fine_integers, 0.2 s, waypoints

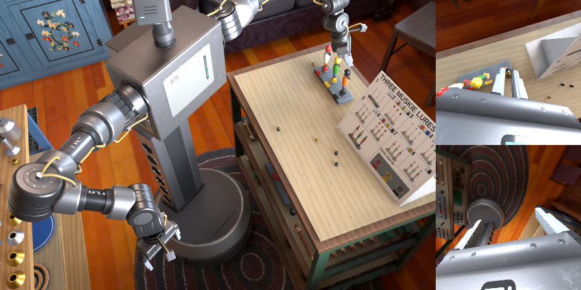R 366 -430 241, 0 0 -100, 0 -100 0, 110. L 404 633 227, 36 19 -91, 47 -88 1, 15. Base. Camera 857 -604 1355, -44 41 -80, 76 64 -9
36560,-42976,24076,31409,-9,-7,11000,40418,63325,22724,-28935,-7282,-6153,1496,0,0,0

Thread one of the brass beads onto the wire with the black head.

36549,-42988,24074,31411,-10,-6,11000,40491,63227,21995,-28935,-7281,-6154,1244,4,1,-1
